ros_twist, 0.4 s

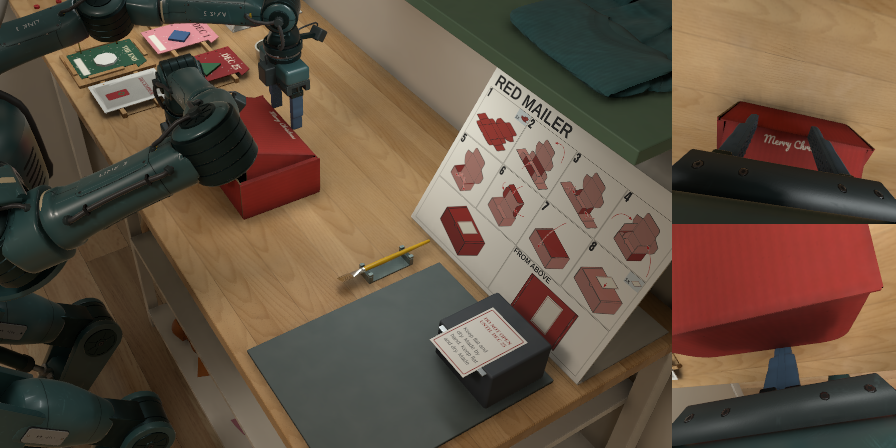R 397 -23 85, 9 17 -98, -4 -98 -17, 0. L 605 22 93, 0 0 -100, -4 -100 0, 70. Base. Camera 16 -1075 965, 39 61 -68, 84 -54 0

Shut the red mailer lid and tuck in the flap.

right_twist: {linear: {x: 0.091, y: -0.003, z: 0.021}, angular: {x: -0.02, y: -0.12, z: -0.03}}
right_gripper: {position: 0.000}
left_twist: {linear: {x: 0.000, y: 0.000, z: 0.000}, angular: {x: 0.00, y: 0.00, z: 0.00}}
left_gripper: {position: 0.070}
cmd_vel: {linear: {x: 0.000, y: 0.000}, angular: {z: 0.000}}
